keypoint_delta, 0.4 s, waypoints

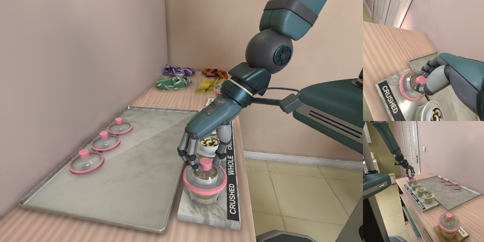R 45 260 312, 0 100 0, -97 0 -24, 28, tips 14 24 124, 22 66 125, 4 68 125. Base. Camera 375, -1 46 89, 100 2 0

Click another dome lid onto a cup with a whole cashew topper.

R500494500506500502494500498t501497500i499507500m500503500 B499500500
